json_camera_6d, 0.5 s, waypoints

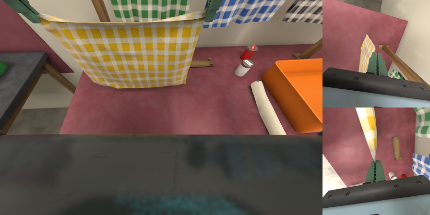R 124 -237 274, 0 31 95, -2 -95 31, 2. L -325 -233 272, 0 18 98, -1 -98 18, 2. Base. Head 0 63. Camera 1276, 0 -45 -89
{"right": {"position": [0.124, -0.237, 0.274], "rotation": [-1.000, 0.015, -0.003, -0.015, -0.949, 0.314], "gripper": 0.002}, "left": {"position": [-0.325, -0.233, 0.272], "rotation": [-1.000, 0.009, -0.002, -0.009, -0.984, 0.176], "gripper": 0.002}, "base": [0.000, 0.000, 0.000], "head": [0.001, 1.101]}

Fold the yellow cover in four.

{"right": {"position": [0.124, -0.258, 0.280], "rotation": [-1.000, 0.014, -0.003, -0.014, -0.956, 0.293], "gripper": 0.000}, "left": {"position": [-0.325, -0.253, 0.277], "rotation": [-1.000, 0.009, -0.002, -0.009, -0.988, 0.153], "gripper": 0.000}, "base": [0.000, 0.000, 0.000], "head": [0.001, 1.100]}
